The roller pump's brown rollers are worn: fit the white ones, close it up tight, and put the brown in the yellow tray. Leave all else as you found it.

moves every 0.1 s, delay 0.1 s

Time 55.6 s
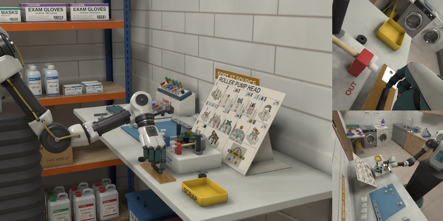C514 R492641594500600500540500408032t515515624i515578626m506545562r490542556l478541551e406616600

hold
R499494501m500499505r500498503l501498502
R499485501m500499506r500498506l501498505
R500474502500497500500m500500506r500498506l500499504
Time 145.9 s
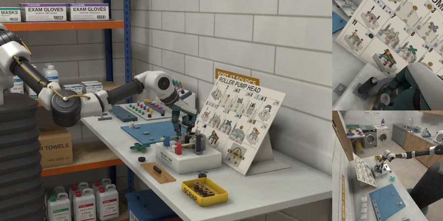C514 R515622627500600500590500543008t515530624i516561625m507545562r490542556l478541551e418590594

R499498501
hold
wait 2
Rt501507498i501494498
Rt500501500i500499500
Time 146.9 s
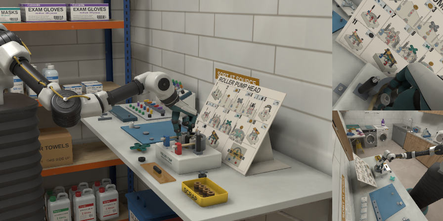C514 R516622627500600500590500543011t515528624i515563625m507545562r490542556l478541551e418590594

Rt500499500i500503500m500499505r500499502l500499504
Rm499499506r500498506l500499503
R498493500m499500506r500499505l501497504
R498484500t500499500m500500503l501498503
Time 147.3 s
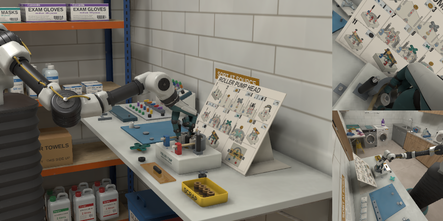C514 R516622627500600500590500543015t515526624i515567625m507543567r490541559l478540554e418590594

R497474503500499500500m500500502r500500502l501499503
R494468508500497500500i499500500m500500502r500500502
R487467520499493500500m500500502r500500502l500500502
R478470537500488500500m500500502r500500502
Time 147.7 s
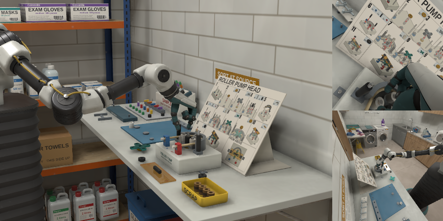C514 R515613628500600500589500545016t515525624i515568625m506543570r490540563l479538558e420587593

R470475550500484500500m500500502r500500502
R466482556500481500500m500500502l500501501
R465490558500479501500m500500502
R465496559500476501500
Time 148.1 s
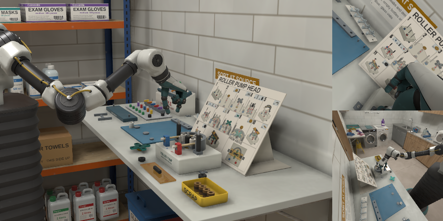C514 R504603647501600500578499563016t515525624i515568625m507543573r490540565l479539559e421590599

R465500559500475501500r500500501
R465503559500474500500
R465506559500474500500
R465509559500474500500
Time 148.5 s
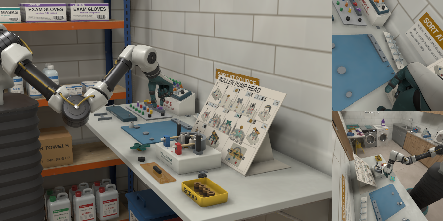C514 R490604671500600500551500586016t515525624i515568625m507543574r490540566l478539560e421598618

R465513557500475500500
R465516556500475501500
R466520555500476501500
R468523553500478500500
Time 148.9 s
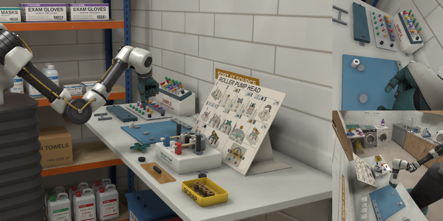C514 R477610696500600500516500599016t515525624i515568625m507543574r490540566l479539560e416604642

R469528550501481500500
R471531546501484500500
R477530536500488500500
R484523524500492499500
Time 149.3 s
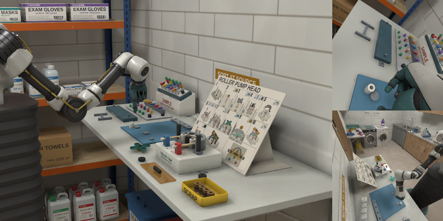C514 R465622717499600500488500599016t515525624i515568625m507543574r490540566l479539560e407606661

R491514513500496499500
R496506505
hold
hold
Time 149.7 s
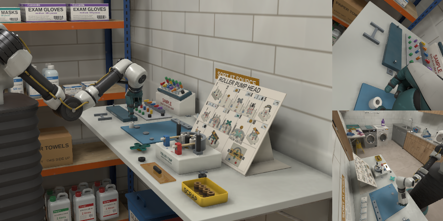C514 R461629724500600500480500598016t515525624i515568625m507543574r490540566l479539560e403606667

hold
R499506501500502500500t500498500i500502500
R500514501500504500500
R499519500
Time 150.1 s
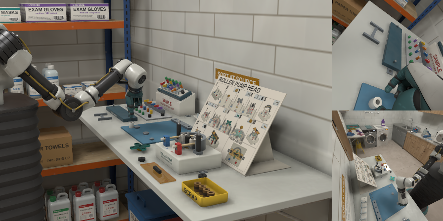C514 R461630724500600500481500598017t515525624i515569625m507543574r490540566l479539560e403607666

R499518500
R499511500
hold
hold
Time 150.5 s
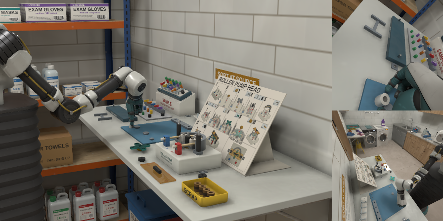C514 R461637724500600500484500599019t514523624i515570625m507543574r490540566l479539560e401608665

R498498500
Rt500504500i500496500
hold
Rt500504500i500496500
Rt500503500i500495500
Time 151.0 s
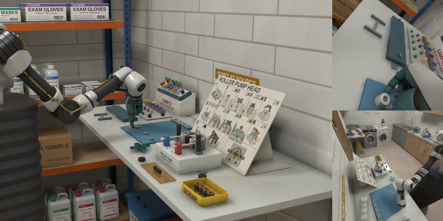C514 R461637724500600500484500599014t515527624i515567625m507543574r490540566l479539560e401609665

Rt500503500
Rt500503500i500495500
Rt500503500i500497500
Rt501503499i501495498r500500499
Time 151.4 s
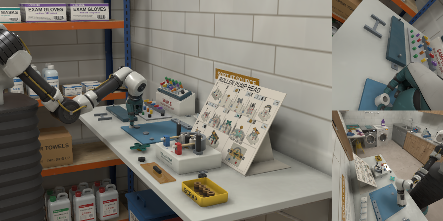C514 R461637724500600500484500599010t515529624i515563626m507543574r490540566l479539560e401609665

Rt501509498i501490497m500500497r500500497l500500497
Rt501513496i502487495l501500497
R499497500i502488496m500500497r500500497
R499488498500501500500t502514496i502488496m500500497r500500497l501501498
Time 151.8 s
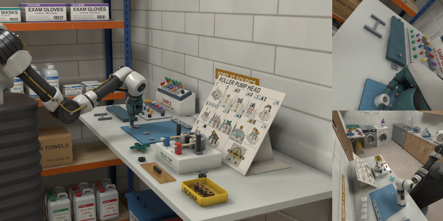C514 R461637724500600500484500599008t514530624i516561625m507543571r491540563l479539557e401609665

R502478493m500500497l501500498
R509468481500502500500m500500497r499500497l500500498
R516463466500503500500m500500497l500500498
R521464454500503500500m500500497r500500497l500500498
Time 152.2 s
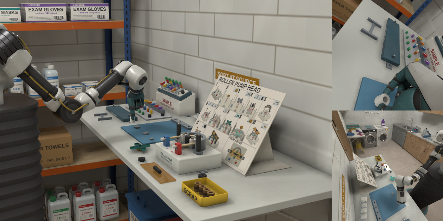C514 R464628719500600500486500599007t514530624i516561625m507543568r490540560l479540555e404608663

R524469447500504500500
R526474443500505500500m500500497r500501498l500501498
R526477443500505501500
R526480443500505501500
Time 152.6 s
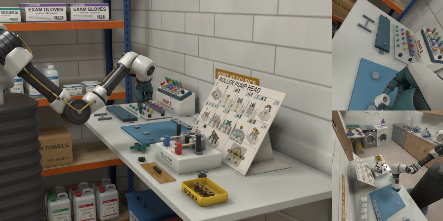C514 R474616696500600500492500600007t514530624i516561625m507544564r490541558l479540552e415605644

R527481443500506500500t503514496m500501499r500501499l500501499
R528483441500506500500
R528485440500506500500
R528488440500506500500r499501499
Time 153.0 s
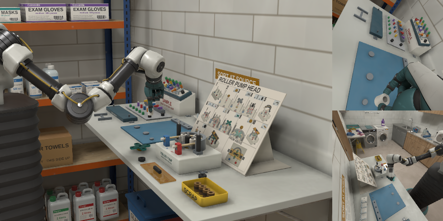C514 R486609672500600500500500600008t515530624i516561625m507544563r490542557l478542551e424597620

R528489439500506500500
R528490439500506500500
R528492440500505499500
R528495440499505499500
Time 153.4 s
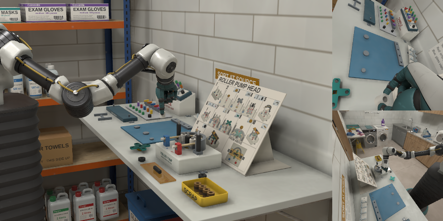C514 R498605646500600500509500600008t515530624i516561625m507544563r490542556l478542551e426584602

R528498441499505500500
R525504447500504500500
R520510455
R511515472499501499500
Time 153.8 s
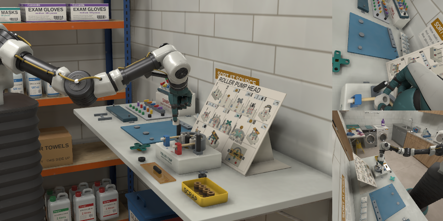C514 R509606622500600501515499599008t515530624i516561625m507544563r490542556l478542551e430575600

R503516489
R499511498
R498505501
hold
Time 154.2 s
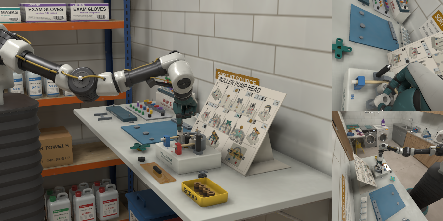C514 R512612616500600500516500599008t515530624i516561625m507544563r490542556l478542551e433572603

R497499501
hold
hold
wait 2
R496498501
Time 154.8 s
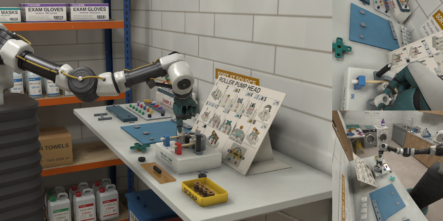C514 R512613616500600500516500599008t515530624i516561625m507544563r490542556l478542551e433572603

R495498501
hold
hold
hold
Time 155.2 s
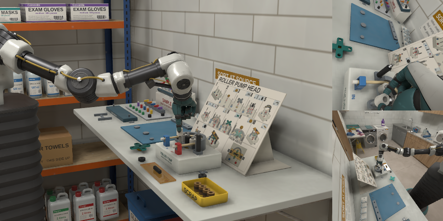C514 R511613616500600500516500599008t515530624i516561625m507544563r490542556l478542551e432573602

R498500501
R499502502
R498503502
R498503501
R497502500
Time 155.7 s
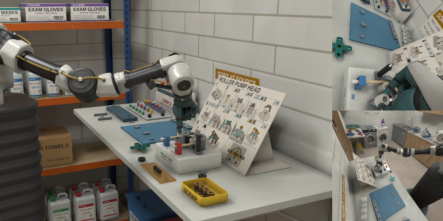C514 R512614617500600500516500599008t515530624i516561625m507544563r490542556l478542551e432573603

hold
hold
hold
R497504500
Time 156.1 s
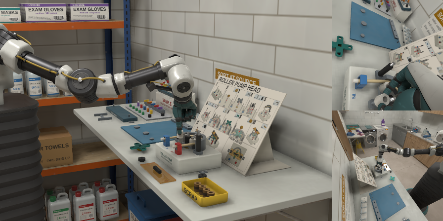C514 R512615617500600500516500599008t515530624i516561625m507544563r490542556l478542551e432573603

R497510500
R497514501t503514496i502489497r500501500
R497513501
R497508501
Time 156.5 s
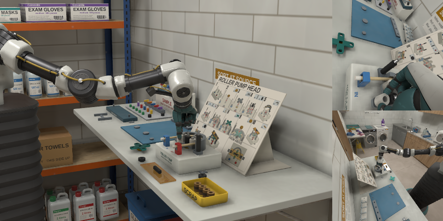C514 R512620617500600500516500599008t515531624i516562625m507544563r490543556l478542551e432574604

hold
hold
Rt502511497i501489497
Rt500505499i500495499
Rt500499500i500501500
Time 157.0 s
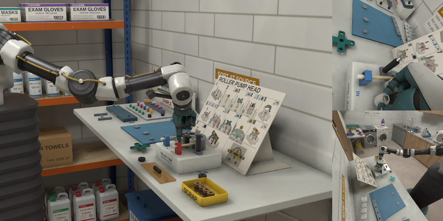C514 R512622617500600500516500599008t516531624i516562625m507544563r490543556l478542551e432574605

Rt500497500i500503500
Rt500496500i500505500
Rt500489500i500511500m500500503r500498503l501498502
R497497501t500492500m500499506r500497504l501497503
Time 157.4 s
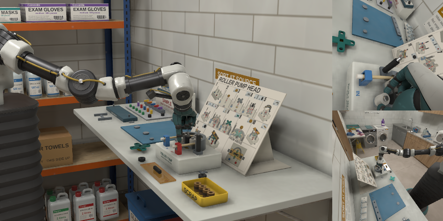C514 R512622617500600500516500599012t516528624i516565626m507544563r490543556l478542551e432574605

Rm499500506r500498506l500498505
Rm499500506
Rm500500505l501499503
R497497500m500500504r500500502l501500502
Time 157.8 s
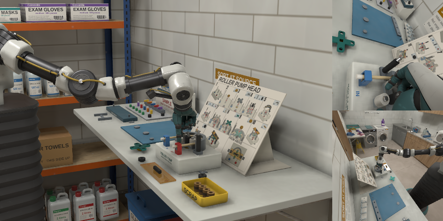C514 R512622617500600500515500599024t515520624i516574626m506544570r490540562l478539556e432574605

R497490500i499500500r500500502l501500502
R497481501r500500502
R493479505500501500500r500500502l500500501
R486482510m500500501l500501501
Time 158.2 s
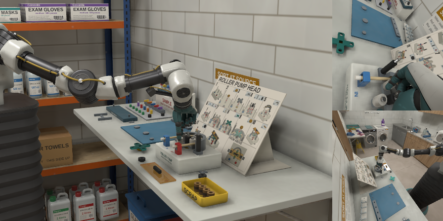C514 R512619617500600500516500599025t515520624i515575626m506544574r490540564l479538558e432574604

R478490516500502500500
R472496523500503500500
R468501527501503500500
R464505532501504500500
